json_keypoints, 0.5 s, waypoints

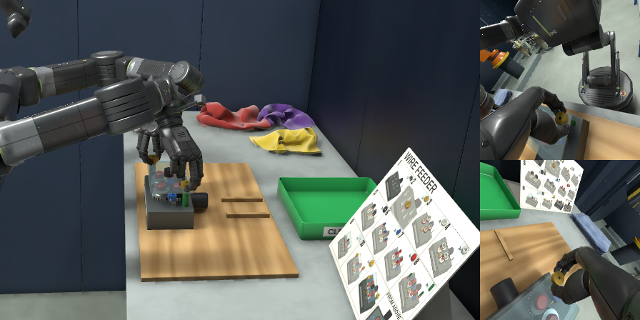R 514 -45 122, 0 0 -100, 45 -89 0, 20, tips 15 29 124, 24 64 126, 6 64 126, -10 43 56, -22 41 51. L 443 116 122, 0 0 -100, 72 70 0, 20, tips 16 -29 124, 24 -63 125, 6 -64 125, -10 -43 55, -22 -42 51. Base. Camera 340 -1445 762, 19 91 -38, 98 -18 8
{"right": {"points": [513.4, -45.4, 242.3, 504.7, -26.9, 122.4, 522.8, -62.9, 122.3], "thumb": [14.6, 28.8, 124.2], "index": [23.9, 64.1, 125.6], "middle": [6.1, 64.2, 125.6], "ring": [-10.3, 43.2, 56.1], "little": [-21.9, 41.4, 50.6]}, "left": {"points": [442.7, 116.6, 241.8, 457.2, 130.0, 121.8, 428.8, 102.5, 121.8], "thumb": [15.9, -28.9, 124.2], "index": [23.8, -63.0, 125.4], "middle": [6.4, -64.0, 125.3], "ring": [-9.8, -43.1, 55.4], "little": [-22.0, -41.5, 50.5]}, "base": [0.0, 0.0, 0.000]}

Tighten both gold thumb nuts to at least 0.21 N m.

{"right": {"points": [513.7, -45.5, 243.0, 508.2, -33.8, 123.0, 519.5, -56.3, 123.0], "thumb": [15.4, 41.0, 121.1], "index": [22.5, 57.9, 123.6], "middle": [6.5, 57.9, 123.3], "ring": [-10.4, 43.4, 56.0], "little": [-21.2, 40.6, 51.1]}, "left": {"points": [442.4, 116.9, 241.6, 451.6, 124.8, 121.6, 433.8, 107.7, 121.6], "thumb": [13.4, -45.8, 119.1], "index": [22.8, -54.7, 122.5], "middle": [6.0, -53.6, 121.2], "ring": [-10.1, -42.5, 55.9], "little": [-21.5, -41.5, 50.9]}}
